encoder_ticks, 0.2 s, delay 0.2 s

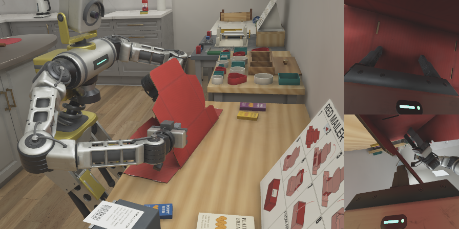R joints 42 63 -54 97 -26 59 -93, 430 -159 112, 6 99 -14, -100 6 -1, 0. L joints 73 27 -94 126 -143 89 -90, 394 30 18, 55 -10 -83, -18 -98 0, 99. Torso joints 327. Base. Camera 677 -1076 570, -25 88 -40, 97 25 -5
2520,2768,1439,3146,1750,2716,994,0,2879,2351,978,3484,423,3066,1023,99,327,0,0,2048

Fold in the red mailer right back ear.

2488,2791,1441,3187,1756,2698,978,0,2873,2352,973,3475,424,3057,1020,100,326,0,0,2048
